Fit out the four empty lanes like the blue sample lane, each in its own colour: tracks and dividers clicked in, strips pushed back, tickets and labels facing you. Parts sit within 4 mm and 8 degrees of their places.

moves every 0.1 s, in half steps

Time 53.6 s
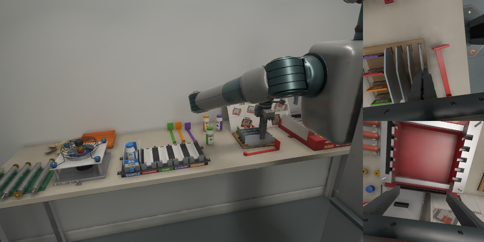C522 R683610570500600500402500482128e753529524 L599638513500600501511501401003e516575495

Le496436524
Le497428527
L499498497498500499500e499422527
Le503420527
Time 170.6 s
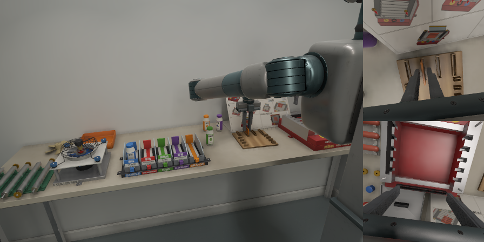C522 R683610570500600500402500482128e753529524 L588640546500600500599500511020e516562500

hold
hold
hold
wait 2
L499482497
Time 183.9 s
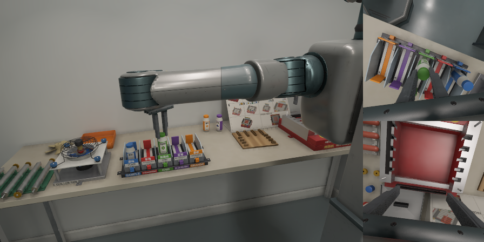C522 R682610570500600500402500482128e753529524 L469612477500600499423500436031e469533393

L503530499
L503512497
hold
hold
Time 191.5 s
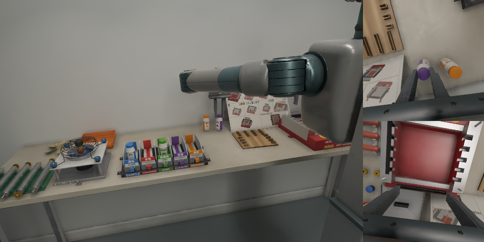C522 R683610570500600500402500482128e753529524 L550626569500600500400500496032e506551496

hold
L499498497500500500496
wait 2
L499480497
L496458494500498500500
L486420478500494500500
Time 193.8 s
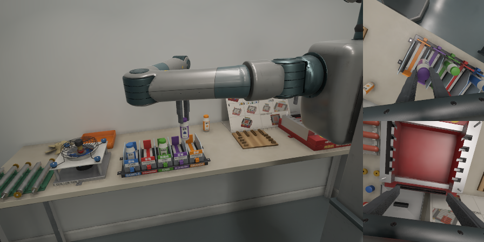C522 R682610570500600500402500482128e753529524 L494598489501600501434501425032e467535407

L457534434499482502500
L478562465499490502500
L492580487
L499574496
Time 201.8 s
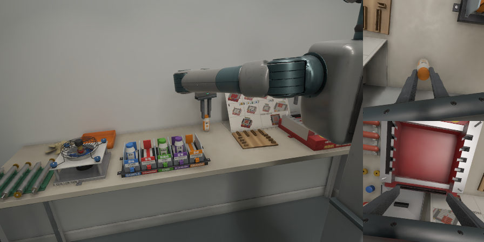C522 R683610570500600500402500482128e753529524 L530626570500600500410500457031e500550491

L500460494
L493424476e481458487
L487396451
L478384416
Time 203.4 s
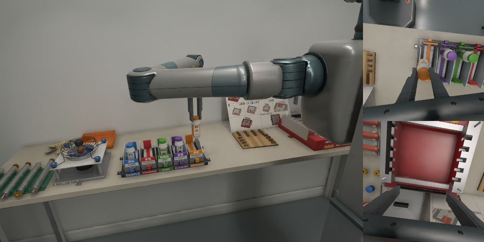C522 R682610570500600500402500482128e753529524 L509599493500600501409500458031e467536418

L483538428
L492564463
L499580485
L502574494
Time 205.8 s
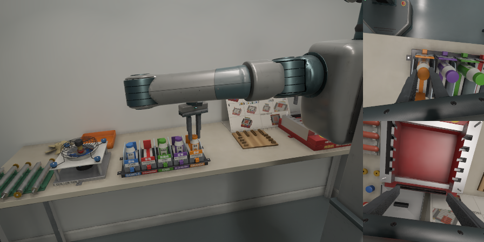C522 R682610570500600500402500482128e753529524 L507618484500600499409499459031e467538410

hold
R516490510500502500460 L501500498500500500518
R531484526502506501460 L501498498
R562484553504512499460 L501486498
R587492577506516500461 L503470499
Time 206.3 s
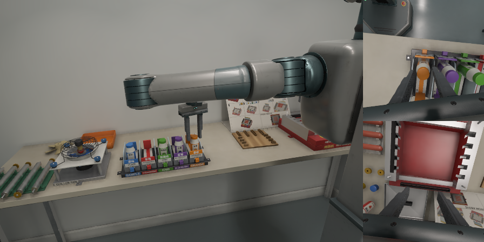C522 R687608574500600501401500485076e755529523 L507618484500600499409499459049e467538410

R611502596509520499500 L501450498
R620510606509522499500e508508494 L496440501502498501500
R625516609511522500500e503510499 L476448508502492501500
R625520609511522500500e494514504 L454468518500484500500
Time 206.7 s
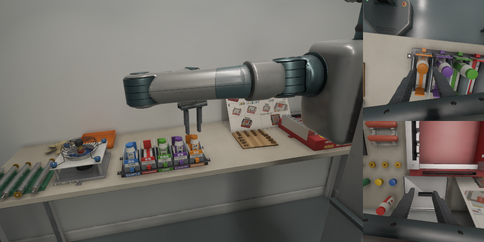C522 R707609592500600505400501497049e757530521 L505609485499600500409499458049e467537409

R625522609511522500500e482518515 L424490530500476500500
R622522611511524498500e468522525 L399502539500470500500
R619520607511522498500 L395520540500468500500
R610520598511520500500 L405536535500470500500
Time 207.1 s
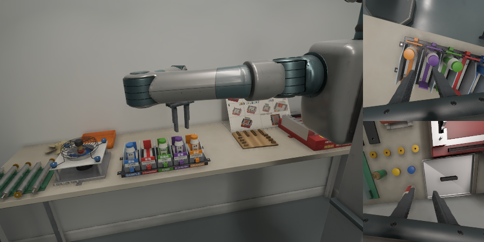C522 R728614612501600510401500511049e753534524 L490609491500600500418500443049e467537409

R584514574509516499500 L432538525502478501500
R557510550507510498500 L457532515
R529504525505506498500 L480518503501494503500
R514500509
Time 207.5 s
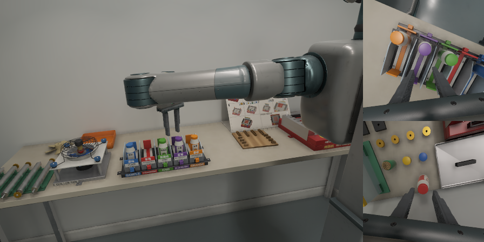C522 R740616622502599513402500519049e746537529 L480615495500600500424500435049e467538411

hold
hold
hold
hold
hold
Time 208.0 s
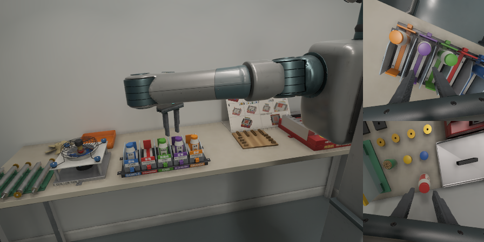C522 R741616623503599514402500519049e746537529 L480615495500600500424500435049e467538411

R499498497
R499498497
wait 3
R499510496
R499522496
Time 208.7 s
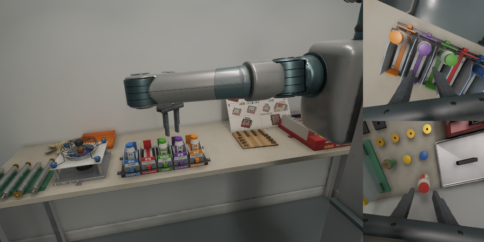C522 R740616623503599514402500519049e746537529 L480615495500600500424500435049e467538411

R500536494
R501542496
R501542496
R501532498
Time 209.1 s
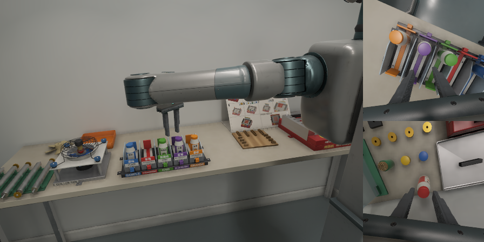C522 R740623623503599514402500519049e745541529 L480615495500600500424500435049e467538411

R501518496
hold
hold
hold
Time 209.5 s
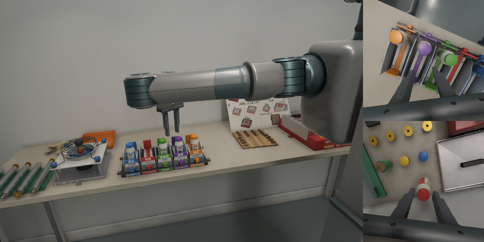C522 R740626622503599514402500519049e745543529 L480615495500600500424500435049e467538411

R501498498500500500480
hold
hold
hold
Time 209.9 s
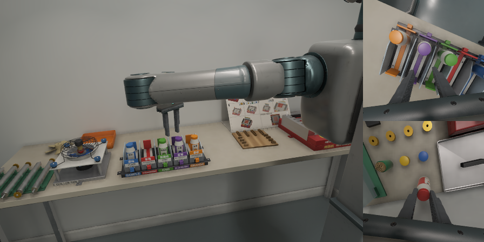C522 R740626622503599514402500519032e745543529 L480615495500600500424500435049e467538411

R501498496500500500496
hold
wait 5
R501484496 L503486499
R501466496 L503470499
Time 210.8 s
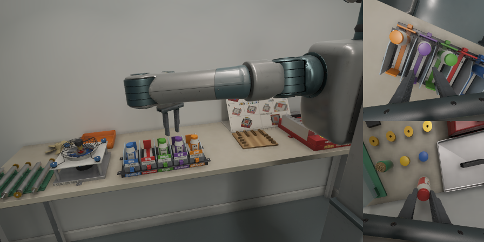C522 R740625622503599513402500519032e745542529 L480614495500600500424500435049e467538411

R501432496 L501444498
R501406490 L501428498
R505384474 L501430498
R509378450 L501446496
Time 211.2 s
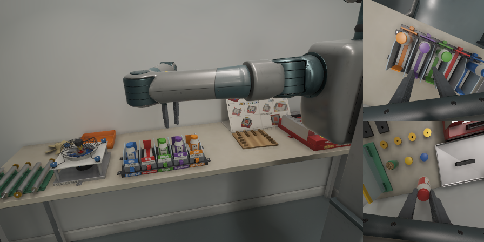C522 R741609620503599514402501519032e749535527 L480603495500600500424500435049e467536410

R514380422 L501470496
R518388400 L501486496
R521406385
R521424385e582470416
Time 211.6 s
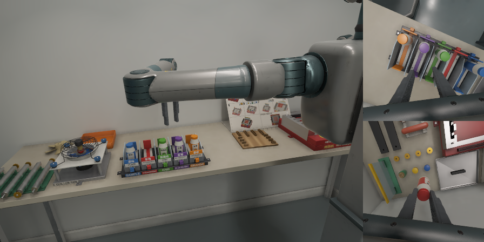C522 R744590604503599514402501519032e765525514 L480601494500600500424500435049e467536410

R517452404e562484431 Le498496506
R510476434e540492453
R504492463
L500500500
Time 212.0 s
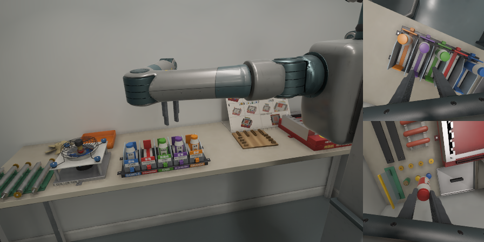C522 R746586593503599514402500519032e774523504 L481600494500600500424500435049e467535410

R500500494
hold
hold
hold
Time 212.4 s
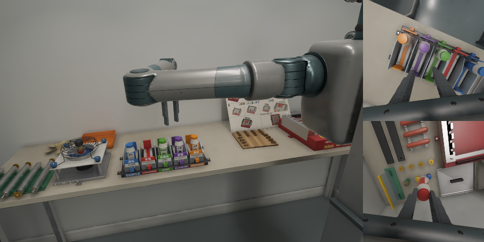C522 R746586593503599513402500519032e775523504 L480600495500600500424500435049e467535410

hold
hold
L499500497
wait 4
B500505500
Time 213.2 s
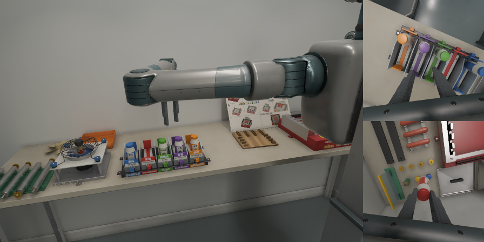C522 R746586593503599513402500519032e775523504 L480601495500600500424500435049e467535410

B500513500
B501522500
L493502495501500498500 B501531500
B501539500
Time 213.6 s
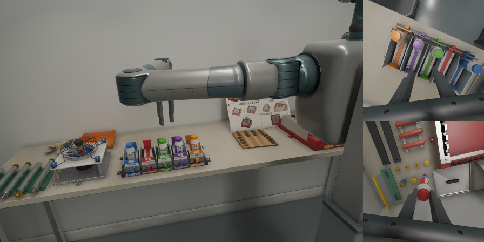C522 R738586591502599513402500519032e766523503 L473600493499600500424499435049e458535409

B501547499
B501553499
B501559499
B501563500
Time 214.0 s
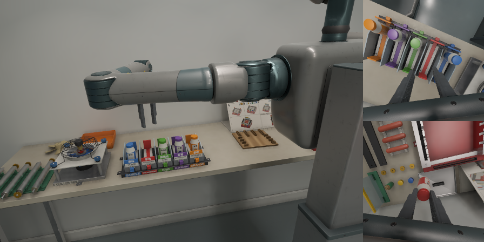C522 R716586587503599513402500519032e744523498 L450600490500600500424500435049e436535405

B501566500
B501569500
B501570499
R499496497 B501570499
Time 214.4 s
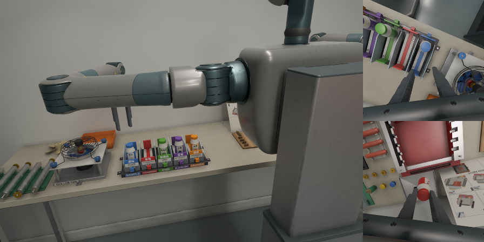C522 R686586582503599513402500519032e715523493 L421600485500600500424500435049e407535401

B501568500
B502566500
B502562499
B501557499
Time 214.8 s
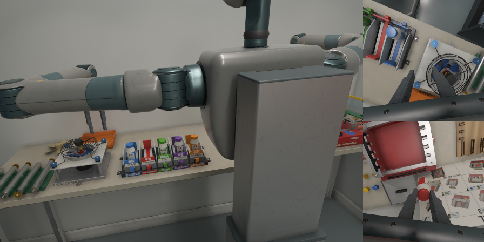C522 R658586578503599513402501520032e687523489 L392601481500600500424500435049e379535397

B501550500
B501544500
R507500498501500503500 B501536500
L504496499 B500528500
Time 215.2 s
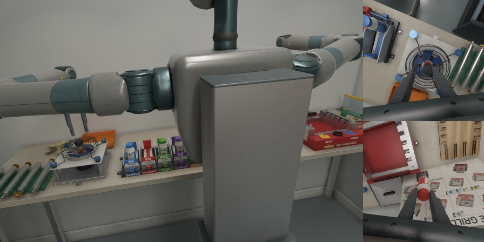C522 R638586574503599514402500520032e668523485 L373601478500600500424500436049e359535394

B500519500
B500511500
hold
hold
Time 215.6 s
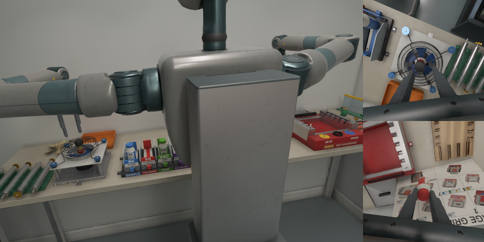C522 R633586573502599514402500520032e662523484 L367601477500600500424500435049e354535393

hold
hold
hold
hold
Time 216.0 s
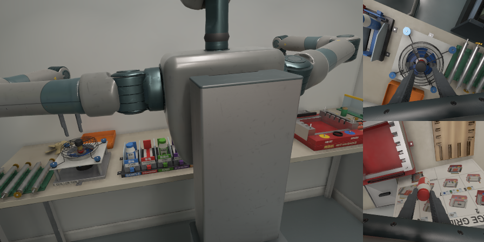C522 R634586574502599514402499520032e662523484 L368600477500600500424500435049e354535393

R494484494
R485472488500498500500
R458472475500492500500
R428480458500486500500
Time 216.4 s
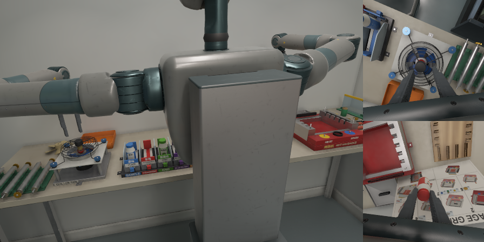C522 R631583572502599514402500518032e662522484 L368601477500600500424500435049e354535393

R394490440500480500500
R371494427500476500500
R358496421499474502500e487490514
R354498419499474502500e476486526
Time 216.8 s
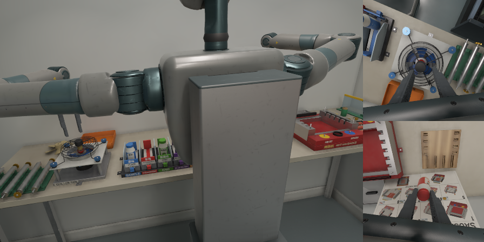C522 R610582561501599515400500505032e662522484 L368601477500600500424500435049e354535393

R353498419499474502500e470482532
R353500417497474501500e460486543
R353500417497474501500e451486550
R353498417497474501500e440482557
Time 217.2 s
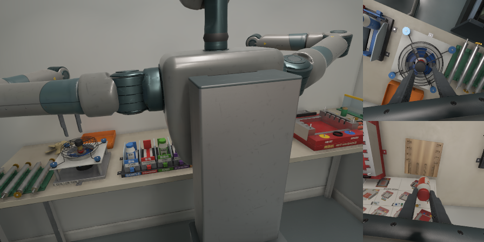C522 R584582547499599515401500489032e656519490 L368601477500600500424500435049e354535393

R353498417499474502500e430478560
R353498417499474502500e422478564
R355498417499474502500e409478568
R355498417497472501500e393476570
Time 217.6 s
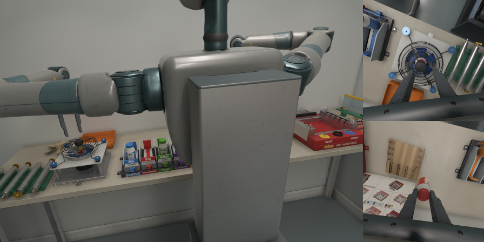C522 R559582533497599514403500474032e643515501 L368601477500600500424500435049e354535393

R355500417497474501500e383476569
R353498417499474502500e373476566
R355498417499474502500e364478561
R355498417499474502500e354480555
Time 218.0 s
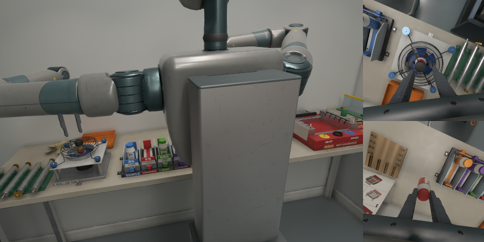C522 R533582519495599513409500459032e621510513 L368601477500600500424500435049e354535393

R357498418499474502500e346484546
R357498418499474502500e339488537
R357498418499474502500e338488526
R357498418499474502500e338488515
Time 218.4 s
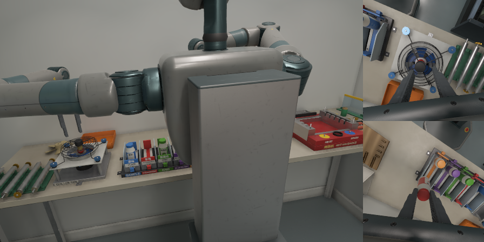C522 R507582505493599512416500445032e593507520 L367601477500600500424500435049e354535393

R359498419499472502500
R359498419499472502500
R359498419499474502500
R357498418499474502500
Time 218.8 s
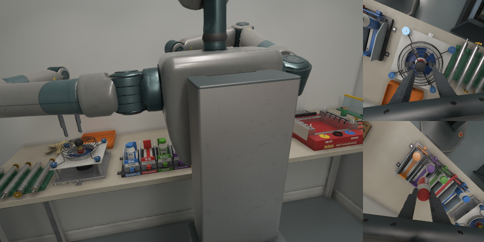C522 R481582491491599510427500432032e565506520 L367601477500600500424500435049e354535393

R359500419501474503500e344504462
R364508423501476503500e353506455
R383530434501478503500e375520458
R410556447501484503500e401546469
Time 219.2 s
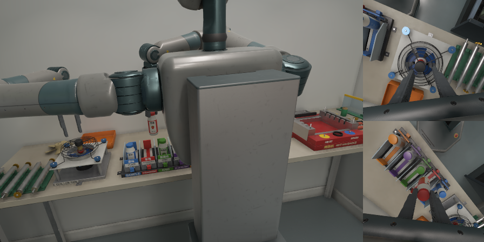C522 R457584478490599509437500422032e538507513 L367601477500600500424500435049e354535393

R445590468499490502500e433564485
R476612485499494502500
R494620498
R503614499
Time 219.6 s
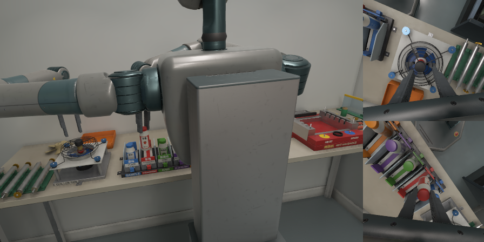C522 R449602474489599508441500419032e529519511 L368601477500600500424500435049e354535393

R504586499
R505556498
R503526499
hold
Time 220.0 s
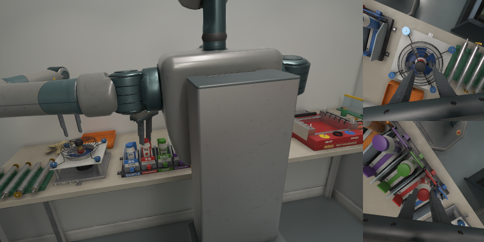C522 R450615474489599508442500419032e528526511 L367601477500600500424500435049e354535393

R503500499
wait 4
R504498499
hold
hold
